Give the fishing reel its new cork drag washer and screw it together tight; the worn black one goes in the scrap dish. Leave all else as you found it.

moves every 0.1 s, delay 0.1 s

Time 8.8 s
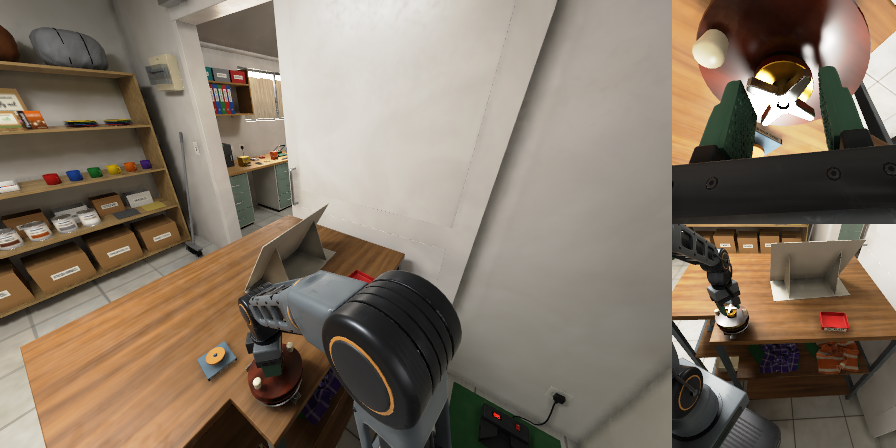C528 R462642334501600500518500402045e515547279

hold
hold
hold
R500500498500485500500
R500500498500468500500
R500500498500454500500
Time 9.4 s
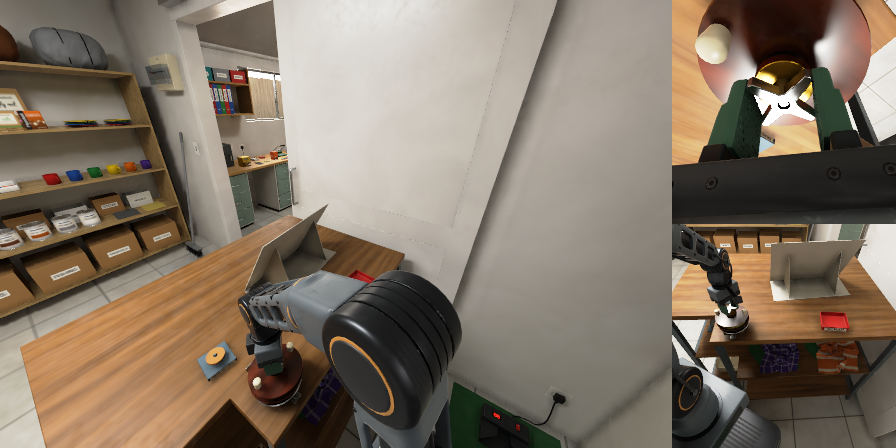C528 R462642334501600500532500405040e515547279

R500500498500447500500
R500500498499443500500
R500500498499442500500
R500500498499442500500
R500500498499442499500
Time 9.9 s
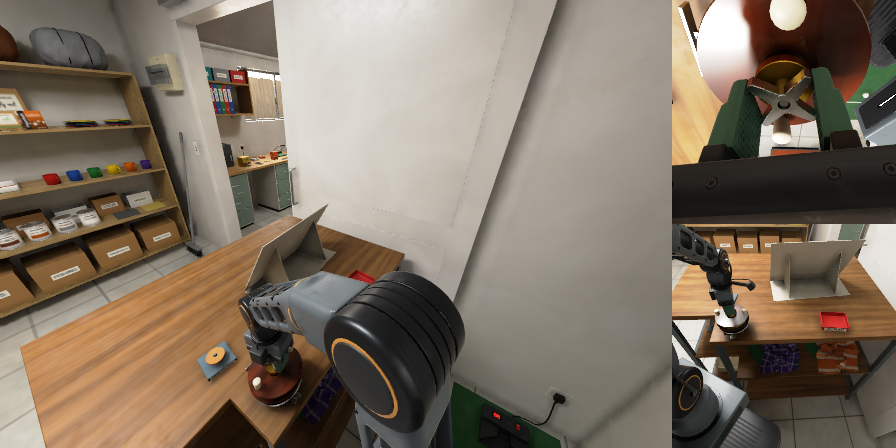C528 R462642334500600501596500473040e516547279

R500500498499441499500
R500500498499441499500
R500500498499442499500
R500500498499442499500
R500500498499442499500
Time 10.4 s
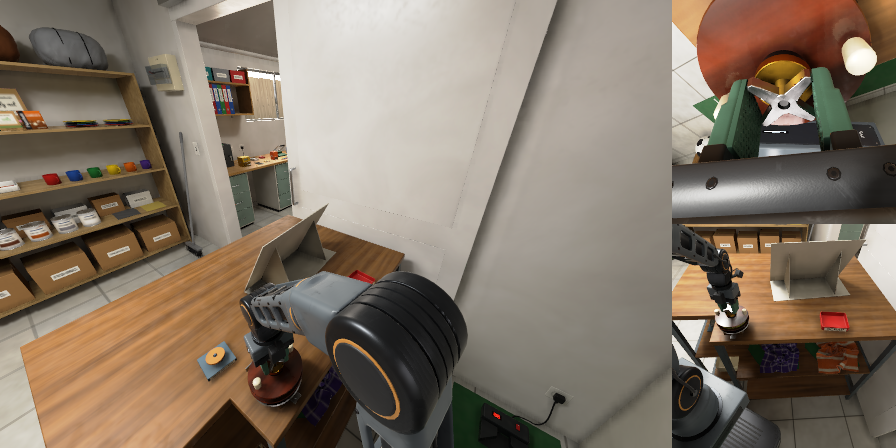C528 R462641334499600501571500571040e516547279

R500500498499442499500
R500500498500442498500
R500500498500442499500
R500500498500442499500
R500500498500442499500
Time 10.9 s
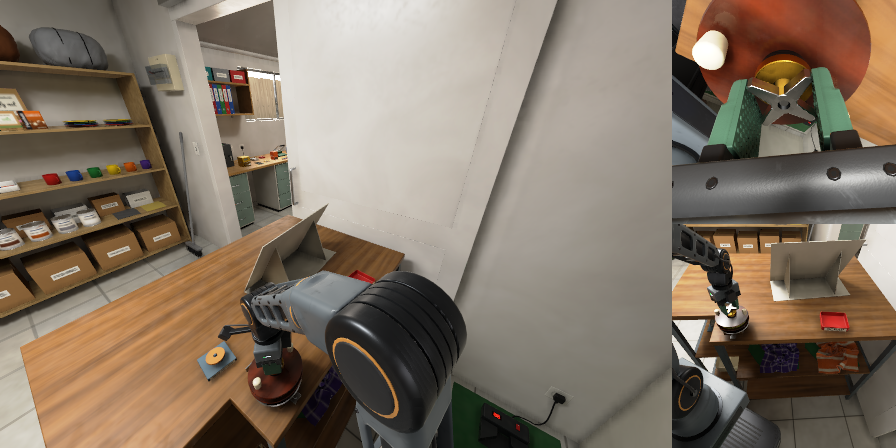C528 R462641334499600500474500597040e516547279

R500500498500442499500
R500500498500442499500
R500500498500442499500
R500500498500443499500
R500500498500450499500
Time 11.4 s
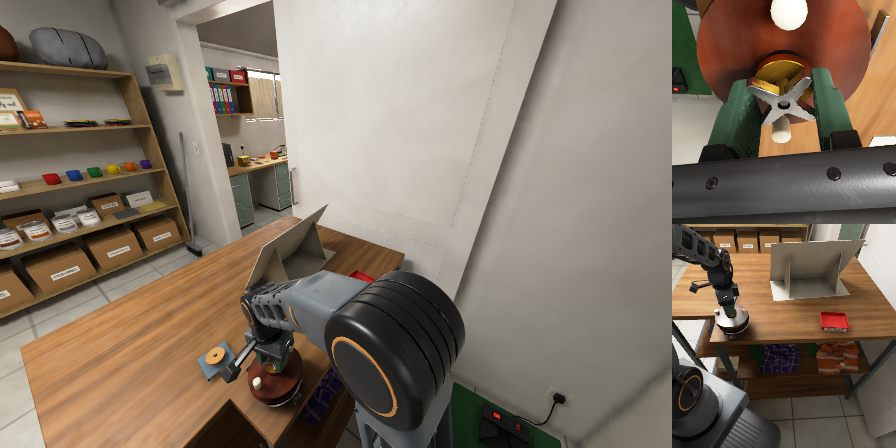C528 R462641334499600499403499526040e516547279

R500500498500460499521
R500500498500476499500
hold
hold
hold
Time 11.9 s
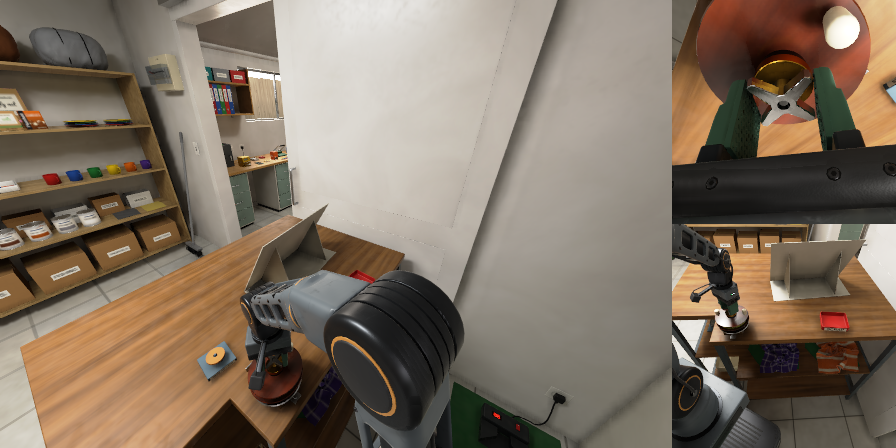C528 R462641334499600499403499477047e516547279

hold
hold
hold
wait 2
R501501499501520500500
R501501499501540500500
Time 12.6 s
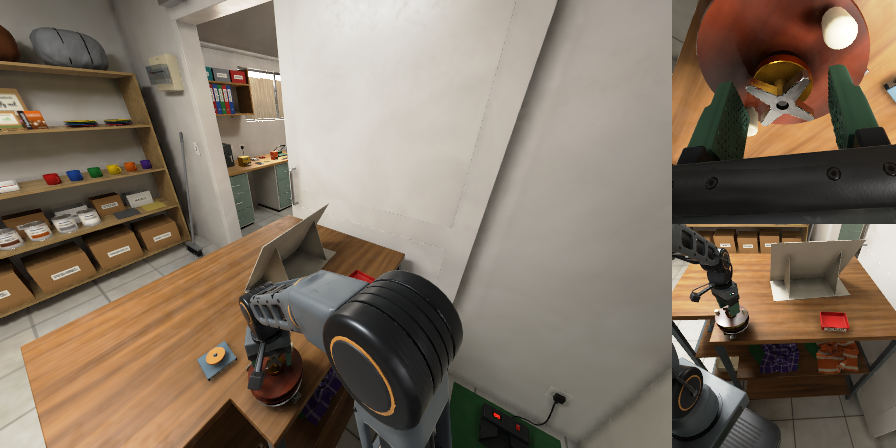C528 R462641334500600499402500480061e516547279

R501500498500553500500
R501500498500558500500
R500500499501561500500
R500500499501562500500
R501500499501562500500
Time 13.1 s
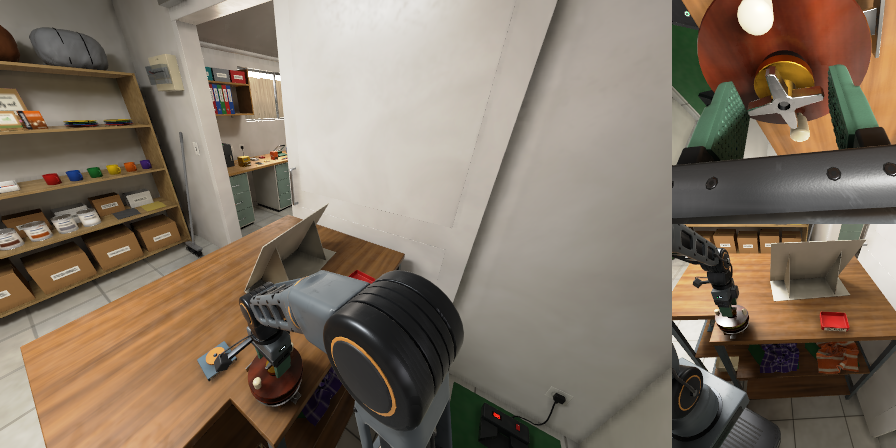C528 R462641334500600500430500572061e516547279

R501501499500562501500
R501501498500561501500
R501500498500561500500
R500500498501562500500
R500500499501562500500
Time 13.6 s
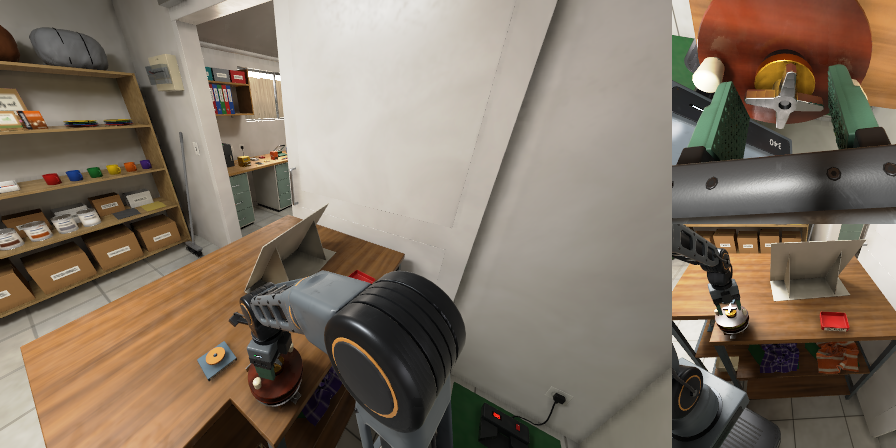C528 R462641334499600500533500594061e516547279

R501500499500561500500
R501500499500561500500
R501501499501562500500
R501501498501562500500
R501500498501561501500
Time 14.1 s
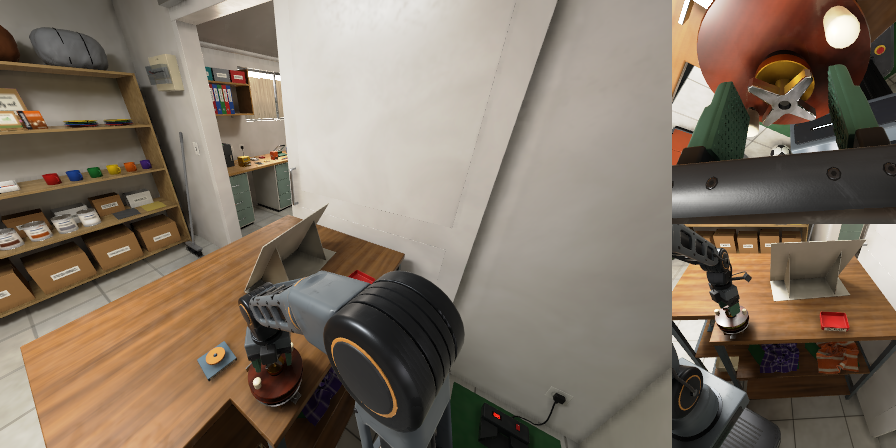C528 R462641334500600501599500511061e516547279

R500500498500561501500
R500500499500562500500
R501501499500561500469
R501501499501556500500
R501500498501548500464
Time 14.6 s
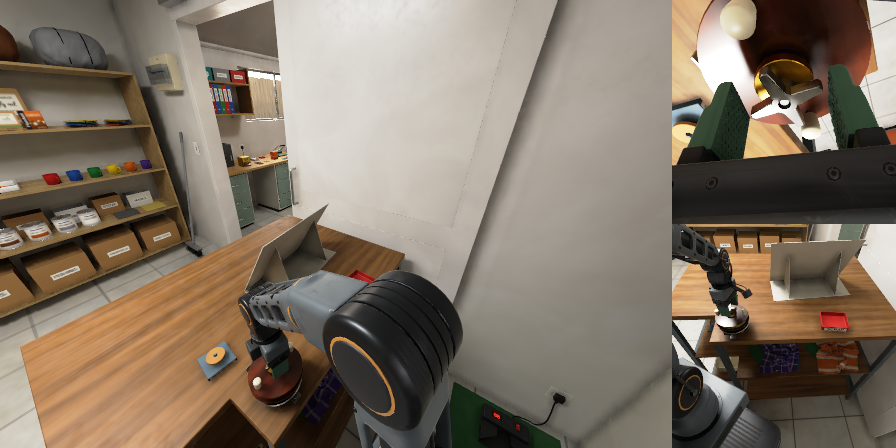C528 R462641334501600500555500417060e516547279

R500500498501530500500
hold
hold
R501500498500497500500
R501500498500480500500
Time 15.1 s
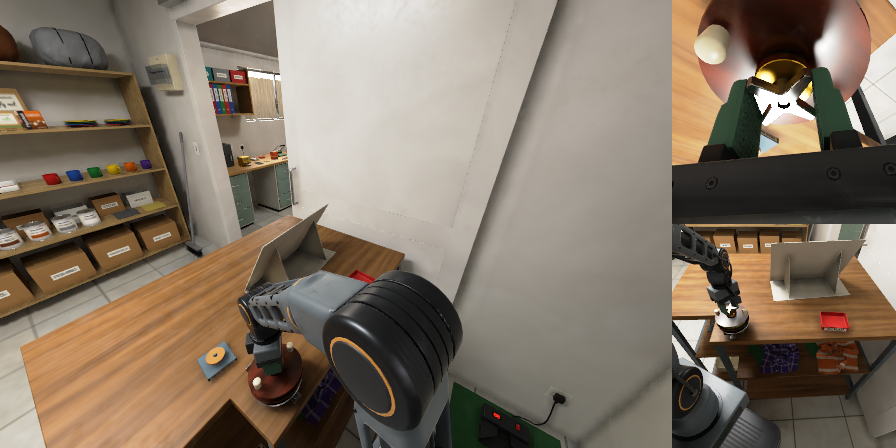C528 R462641334501600500522500403040e516547279

R501500499500461500500
R501500499499448500500
R501500499499442500500
R501500499499439500500
R501500499499438499500
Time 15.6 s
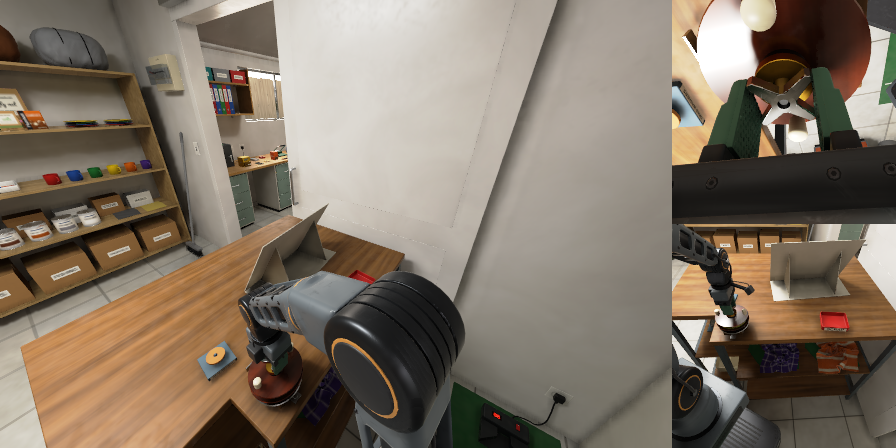C528 R462641334500600501586500448040e516547279

R500500499499438499500
R500500499499439499500
R500500499499439499500
R500500499499438499500
R500500499499438499500
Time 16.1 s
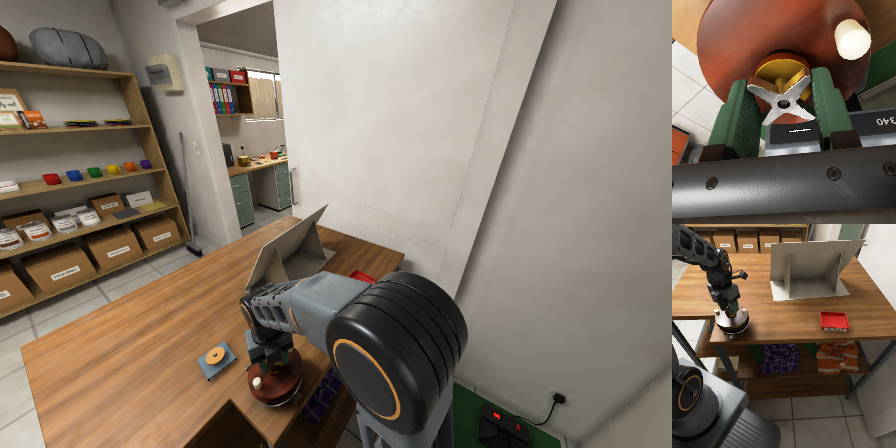C528 R462641334499600501584501553040e516547279

R500500499500438499500
R500500499500439499500
R500500499500438499500
R500500498500438499500
R500500498500438499500
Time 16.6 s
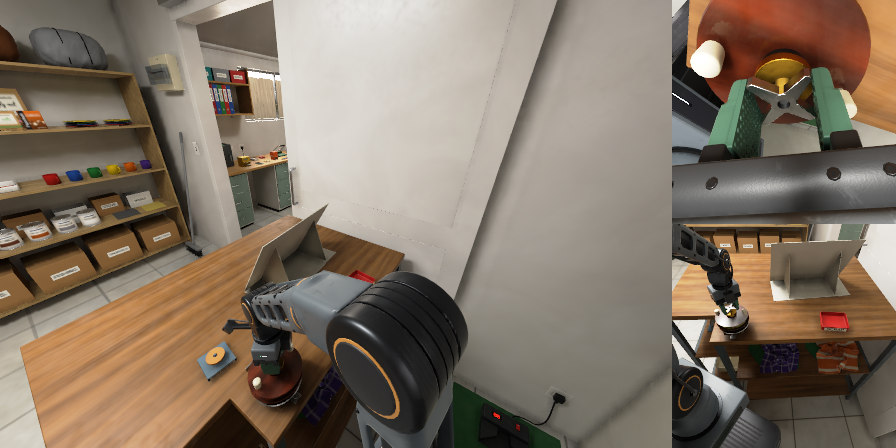C528 R462641334498600500489500599040e516547279

R500500498500439499500
R500500498500439499500
R500500498500439499500
R500500498500439499500
R500500498501443499500
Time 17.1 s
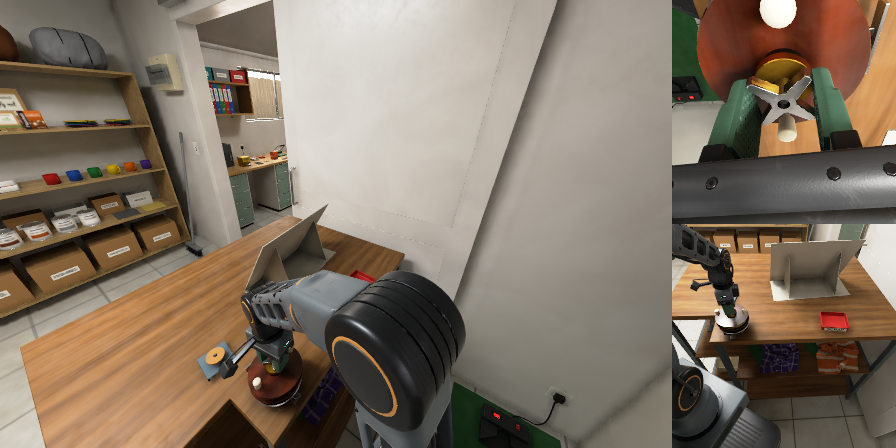C528 R462641334499600499406499535040e516547279

R500500498501451499521
R500500497500470499500
hold
R500501498501498500500
R501501499501500500500
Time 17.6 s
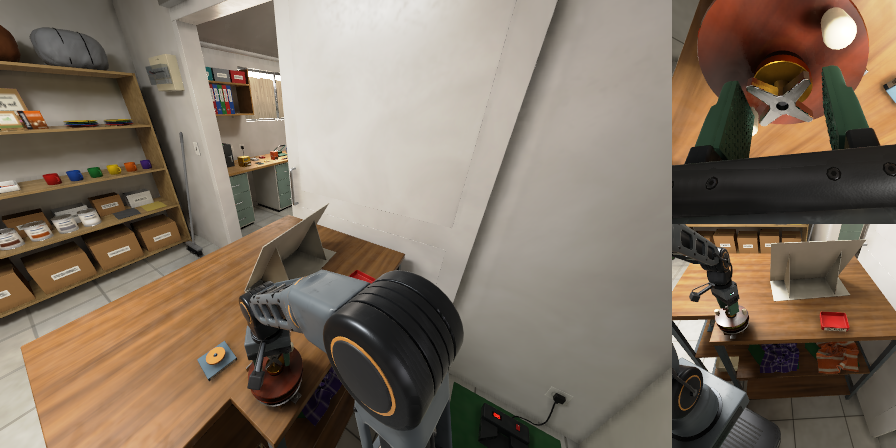C528 R462641334500600499402500478058e516547279

hold
hold
hold
R501500499500520500500
R501500499500540500500
R501500499500553500500
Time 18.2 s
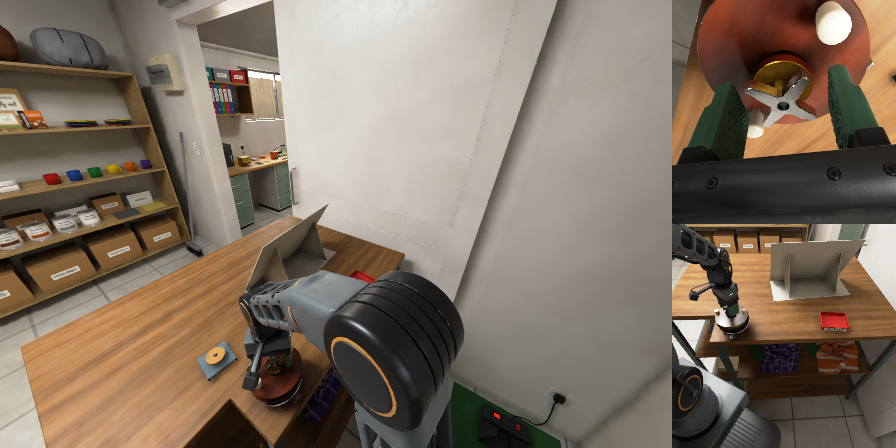C528 R462641334500600499400500496061e516547279

R500501499501558500500
R500501499501561500500
R501500498501562500500
R501500498500562500500
R501500498500562501500
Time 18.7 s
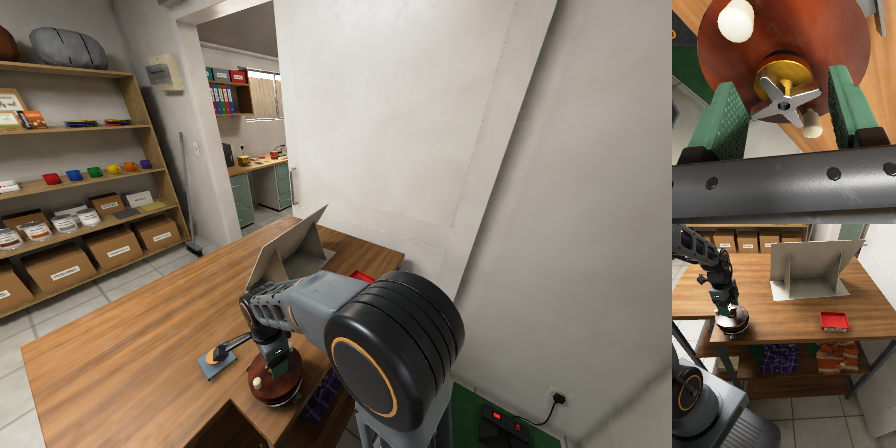C528 R462641334500600500448500585061e516547279

R500501499501562500500
R501500499501562500500
R500500499500561500500
R501500499500561501500
R501501499501561500500
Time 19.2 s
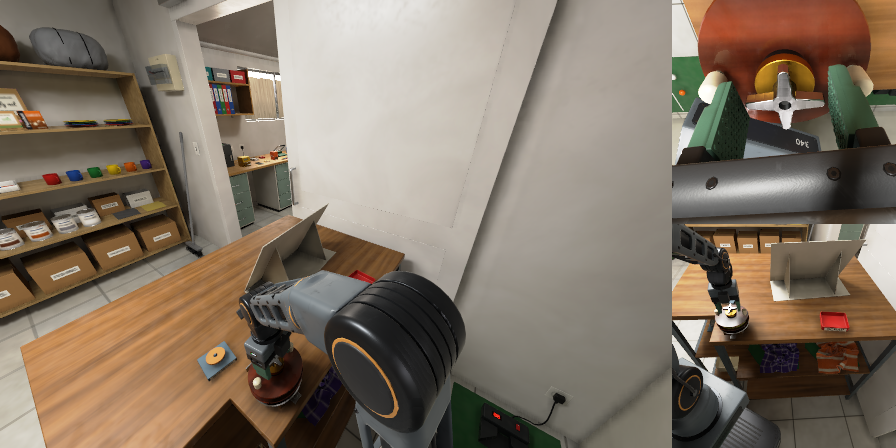C528 R462641334500600500554500584061e516547279

R501501498501562500500
R500500498500562500500
R501500498500562501500
R501500499501561500500
R501500499501561500500
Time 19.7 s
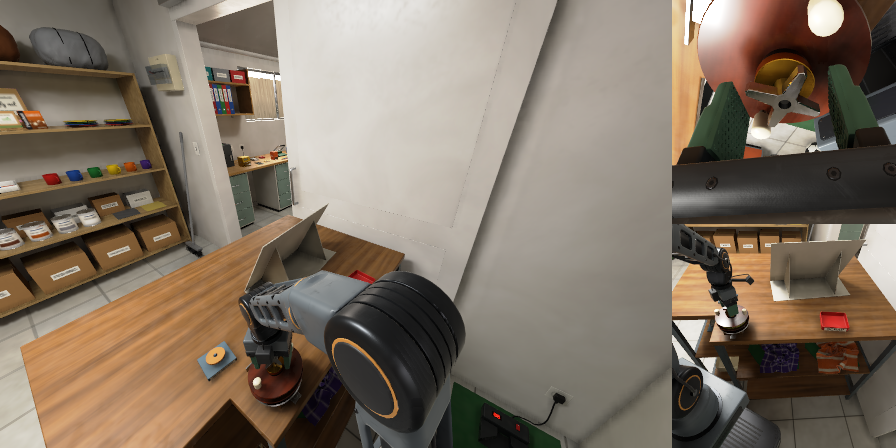C528 R462641334500600500599500489061e516547279

R500500499501561500500
R501501498500561501469
R501501498500557501500
R501500499501549500464
R500500499501530500500
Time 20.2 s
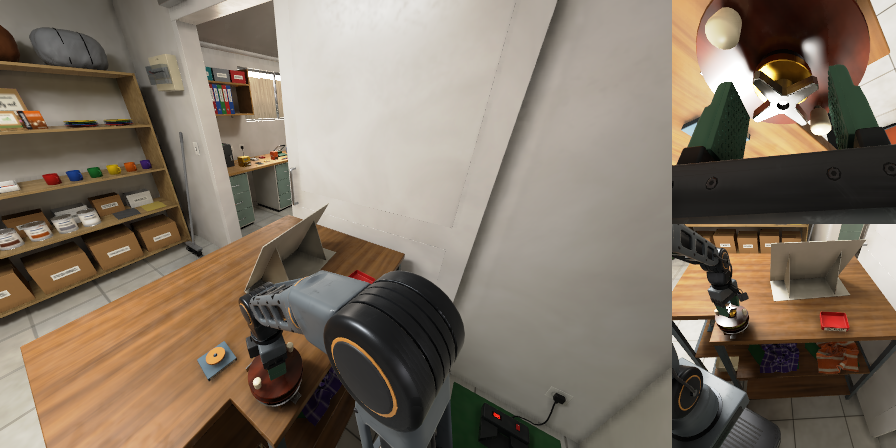C528 R462641334500600500539500408059e516547279

R500500498500511500500
hold
hold
hold
R501500498500497500500
R501500498500480500500
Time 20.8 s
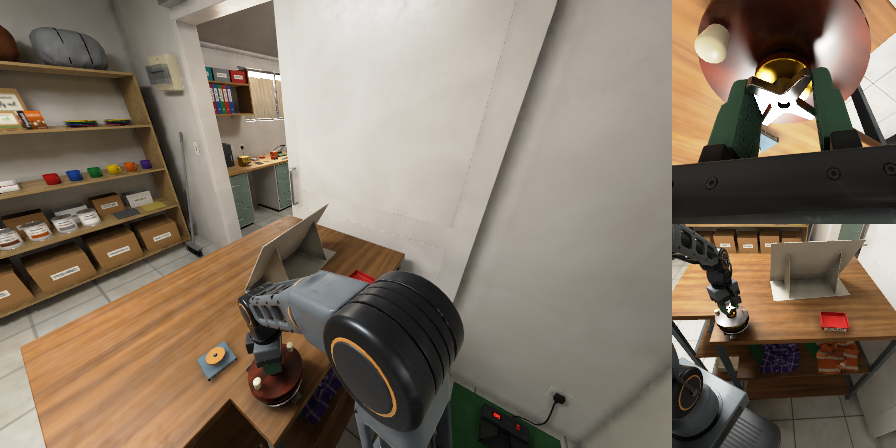C528 R462641334501600500522500403040e516547279

R501500499500461500500
R501500499500448500500
R501500499499442500500
R501500499499439499500
R501500499499439499500
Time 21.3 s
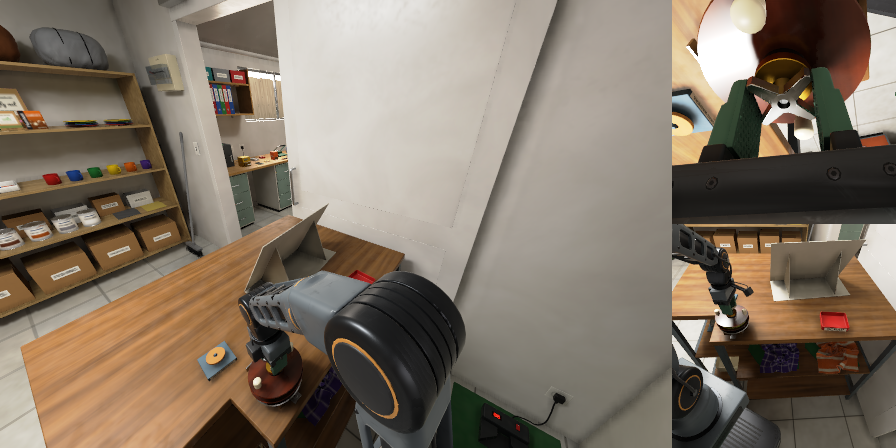C528 R462641334500600501579500439040e516547279

R500500499499439499500
R500500499499438499500
R500500499500438499500
R500500499500438499500
R500500499500439499500
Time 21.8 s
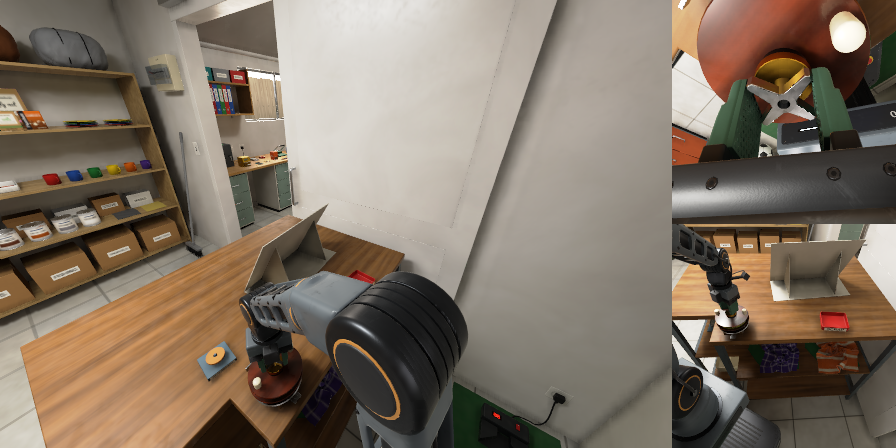C528 R462641334499600501590501544040e516547278

R500500499500438499500
R500500499500438499500
R500500499500438499500
R500500498500438499500
R499500498500439499500
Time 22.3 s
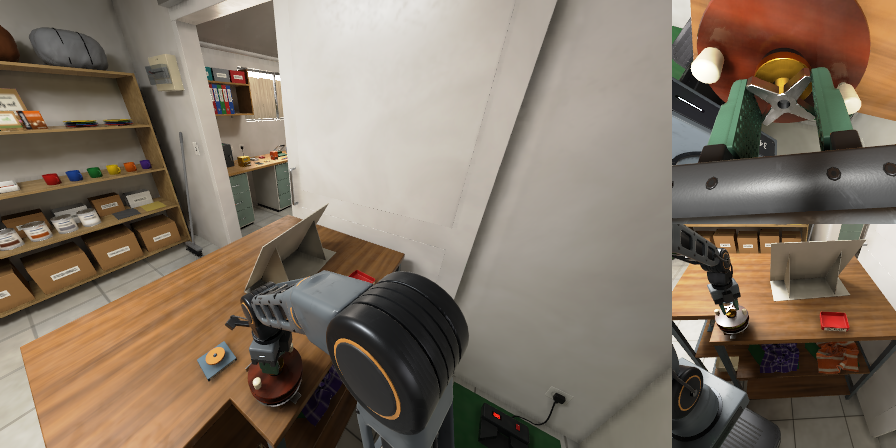C528 R462641334498600500500500600040e516547279

R500500498500439499500
R500500498500439499500
R500500498500438499500
R500500498500439499500
R500500498500444499500
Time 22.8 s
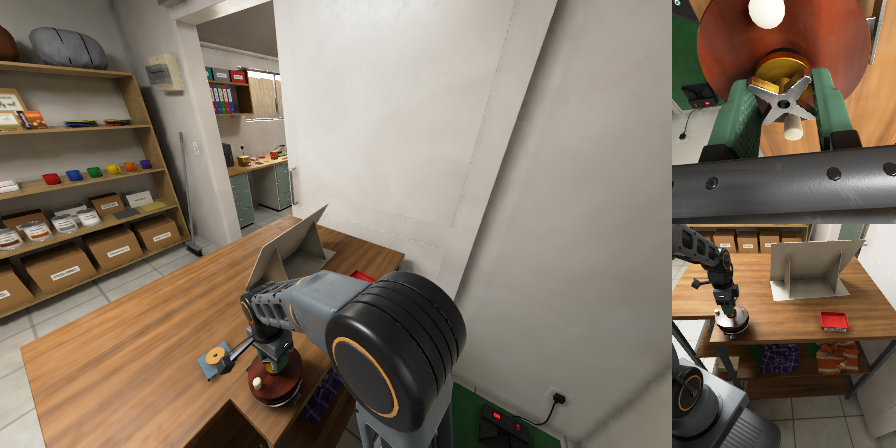C528 R462641334499600499410500544040e516547279

R500500497500451499521
R500501497500470499500
R500501497500489499500
hold
hold
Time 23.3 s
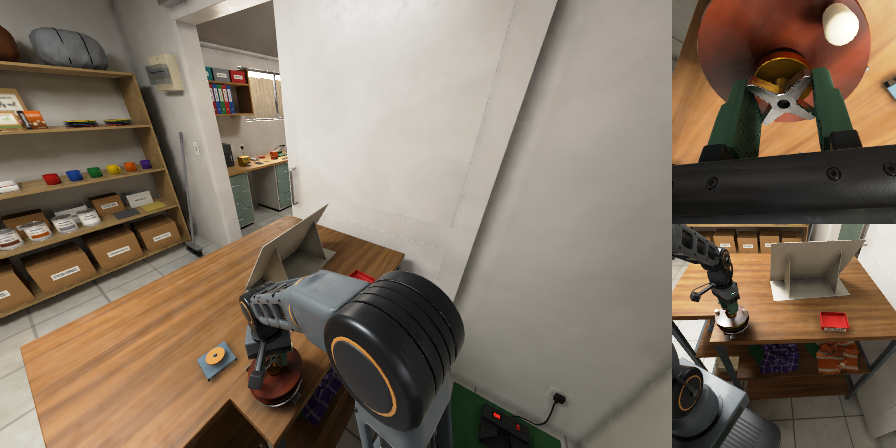C528 R462641334500600499403499478040e516547279

hold
R501500499500500500500
R501500499
hold
hold
hold
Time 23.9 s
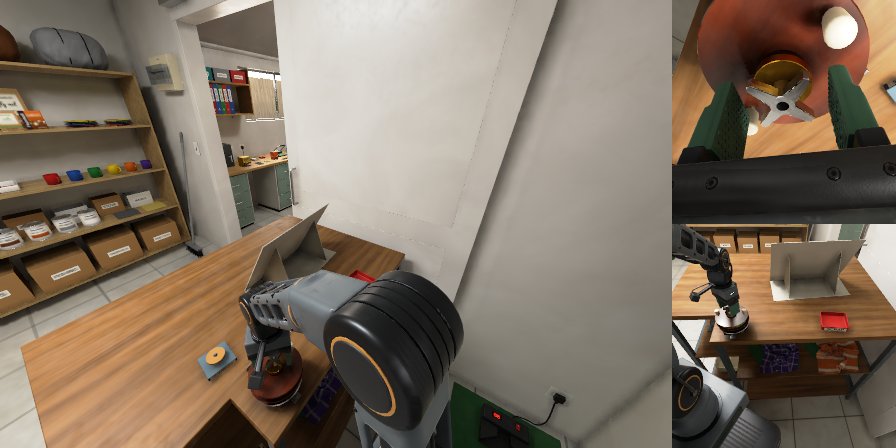C528 R462641334500600499403500478061e516547279

R501500499501520500500
R501500499501540500500
R500500498501553500500
R500501498500558500500
R501501499500561501500
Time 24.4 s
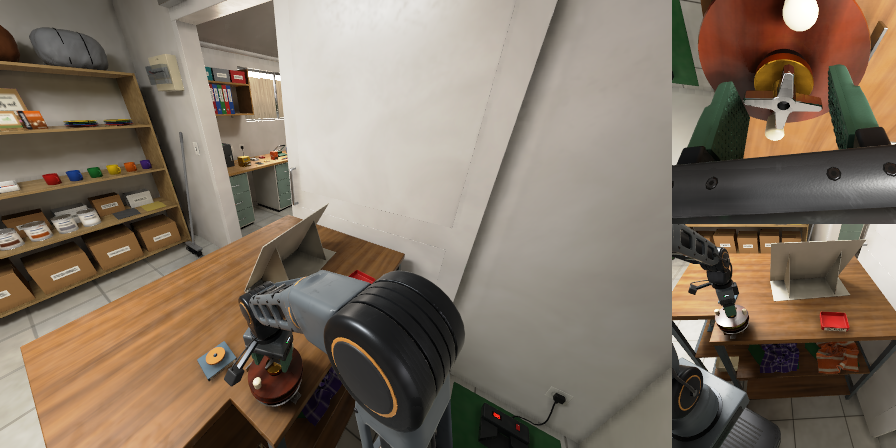C528 R462641334500600500406500535061e516547279

R501500499501562501500
R501500499501562500500
R500500498500561500500
R500501499500562500500
R501500499500562500500
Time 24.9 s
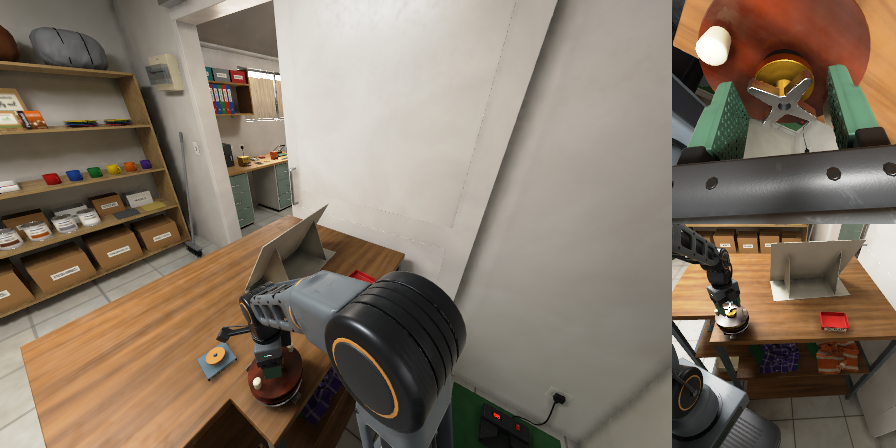C528 R462641334499600500490500599061e516547279

R501500498501561500500
R501500498501561500500
R501500498501562500500
R500501499500562501500
R500501499500562501500
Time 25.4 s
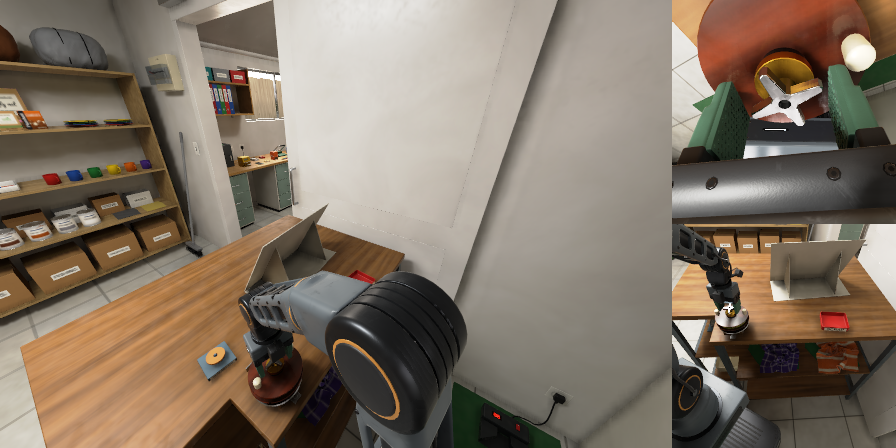C528 R462641334500600501585500553061e516547279

R501500499500562500500
R501500499501561500500
R501500499501561500500
R501501498501561500500
R501500498500561500468
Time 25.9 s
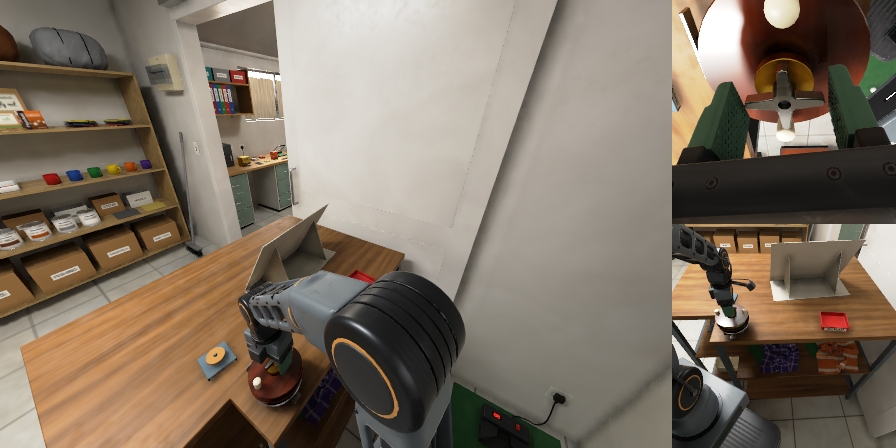C528 R462641334501600501585500448061e516547279

R500500498500557501500
R500500499501549501464
R501501499501530500500
hold
R501500498500502500500
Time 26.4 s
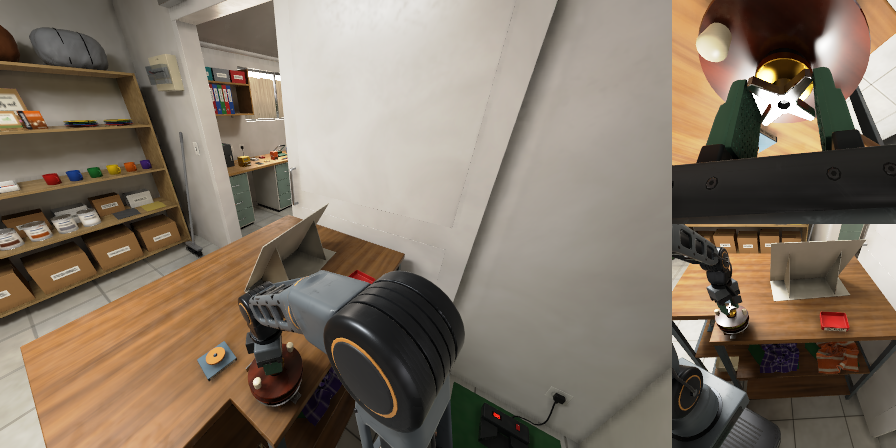C528 R462641334501600500522500403041e516547279

R501500498500497500500
R501500498500480500500
R501500498500461500500
R501500498499448500500
R501500499499442499500
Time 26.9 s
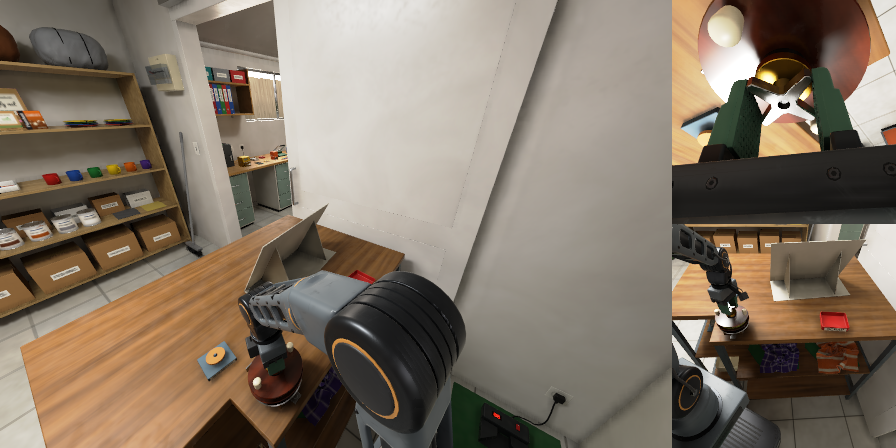C528 R462641334500600501556500417040e516547279

R501500499500439499500
R500500499499438499500
R500500499499438499500
R500500499500439499500
R500500499500438499500
